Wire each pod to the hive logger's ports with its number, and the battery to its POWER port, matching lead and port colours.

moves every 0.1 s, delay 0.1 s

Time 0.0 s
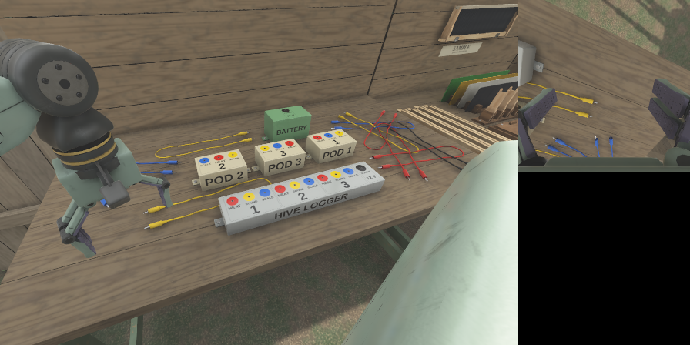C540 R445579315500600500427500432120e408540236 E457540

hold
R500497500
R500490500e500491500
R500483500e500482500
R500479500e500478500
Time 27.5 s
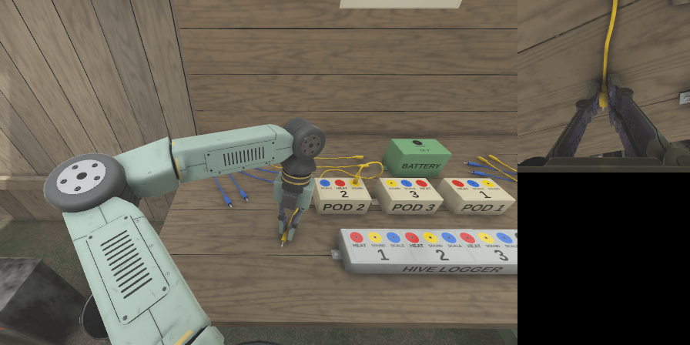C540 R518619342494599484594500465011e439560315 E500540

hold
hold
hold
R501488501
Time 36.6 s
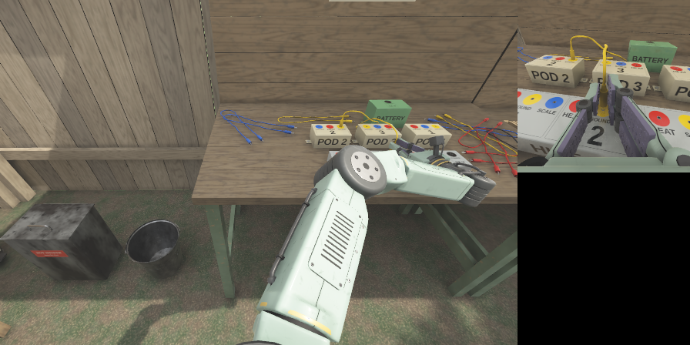C540 R614602411482517597598498518011e540566331 E500540

R500506500499500499500
R500511501498500499500
R500516501496500500500
R500518501495500500500
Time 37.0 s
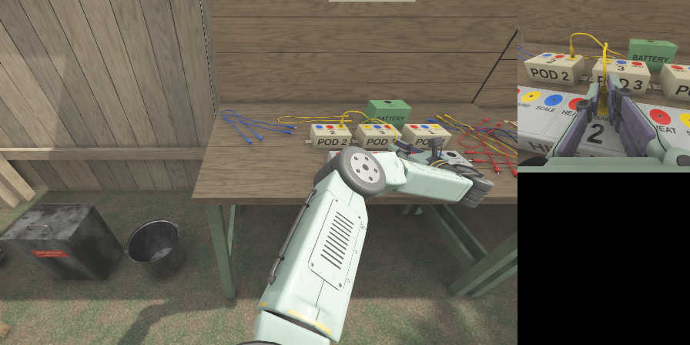C540 R614603411482517597598497518011e540567331 E500540

R500519501
R500516500
R500507500499500500500
R500500500501500501500
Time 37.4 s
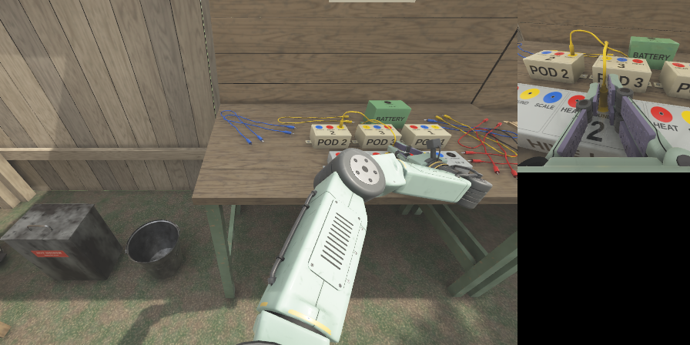C540 R614605412482518597598497518011e541568332 E500540

R500498500501500501500
hold
hold
R500498500500500500515
hold
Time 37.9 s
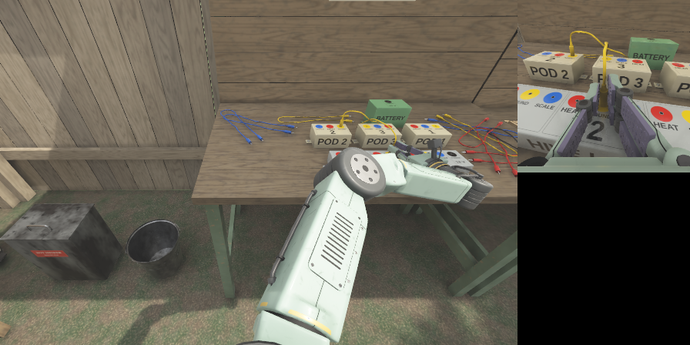C540 R614604411482517597598498518011e540568331 E500540

hold
hold
hold
hold
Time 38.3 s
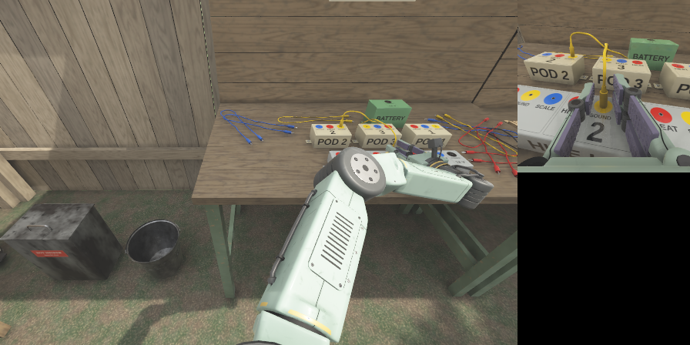C540 R614604411482517597598498518026e540568331 E500540

R500500500
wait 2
R501495489
R502489478
R499478468498500497500
R493471465494499493500
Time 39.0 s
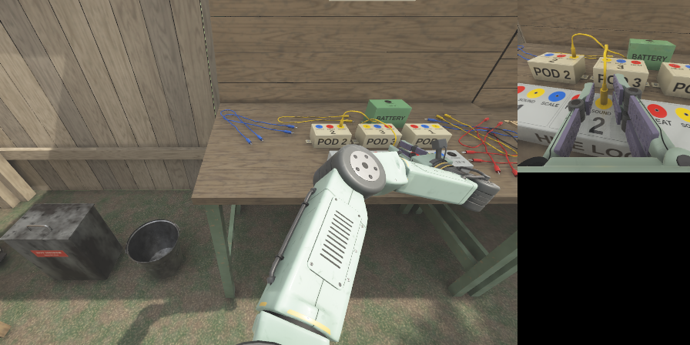C540 R614602407483517597598498518026e540565331 E500540

R483469474488499488500e472469505
R474471484484498483500e459472508
R466476495482497482500
R460480500481496482500
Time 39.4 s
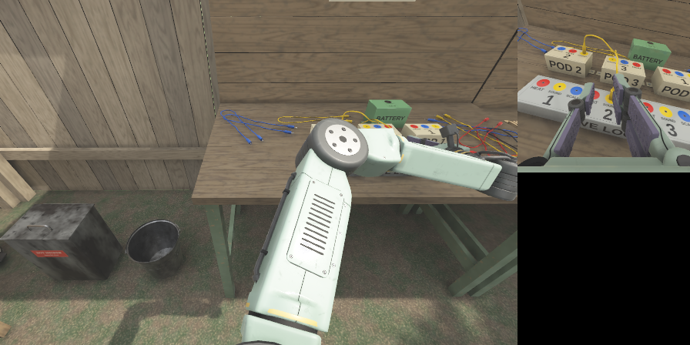C540 R608590395486534593597484520026e527554333 E500540

R455484503481495482500
R453488505481494483500
R450492507480492484500
R449495508480492484500
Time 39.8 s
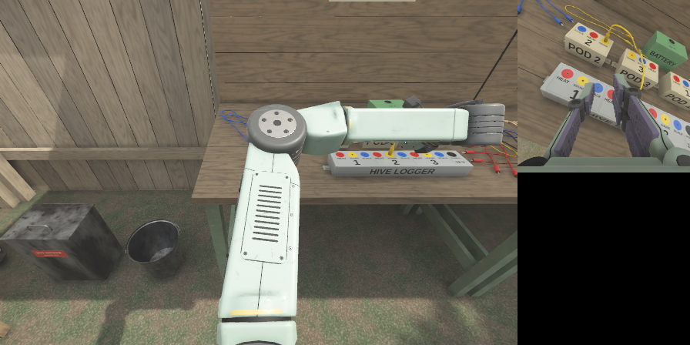C540 R590583396493560579589467533026e504550337 E500540

R452498507482492486500
R455499507483492488500
R463501505485493491500
R470502504488494493500
